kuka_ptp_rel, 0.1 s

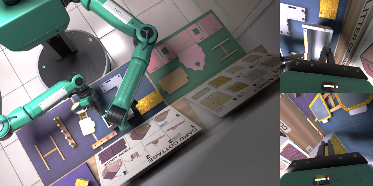R joints 89 14 -107 113 -148 88 46, 585 30 80, 78 0 -63, -56 47 -69, 10. L joints 86 24 -81 78 -95 96 -37, 684 110 125, 0 0 -100, 100 0 0, 5. Torso joints 563. Base. Camera 821 137 1288, -17 10 -98, 53 85 0

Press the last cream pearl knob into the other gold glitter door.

R: PTP_REL {A1 -1.67, A2 -0.97, A3 0.72, A4 -0.64, A5 -2.59, A6 1.40, A7 6.77}
R: GRIP(0.4)
L: PTP_REL {A1 -0.07, A2 0.02, A3 -0.03, A4 0.02, A5 -0.04, A6 -0.07, A7 0.00}
L: GRIP(0.0)
SET_torso({t1 0.9})
